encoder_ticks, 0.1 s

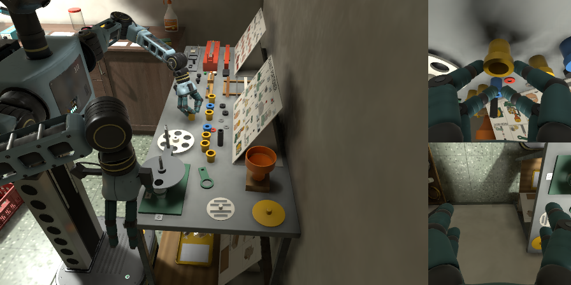R joints -15 106 31 105 -71 100 114, 404 -400 1148, 0 0 -100, 0 100 0, 112, tips 19 -66 131, 19 66 131, -19 66 131, -19 -66 131. L joints 97 89 -117 119 -91 46 71, 433 312 921, 31 -32 -89, 71 70 -1, 31, tips 19 22 131, 19 -25 132, -19 -9 127, -19 9 127. Torso joints 739. Base. Camera 588 -749 1631, -5 77 -64, 100 6 0
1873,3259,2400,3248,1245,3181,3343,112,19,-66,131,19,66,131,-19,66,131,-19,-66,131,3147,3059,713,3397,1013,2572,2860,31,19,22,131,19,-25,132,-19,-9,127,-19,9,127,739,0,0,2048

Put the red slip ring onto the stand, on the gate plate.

1874,3258,2400,3248,1245,3181,3343,112,19,-66,131,19,66,131,-19,66,131,-19,-66,131,3139,3047,708,3380,1027,2561,2846,17,19,13,128,19,-8,127,-19,-9,127,-19,9,127,739,0,0,2048
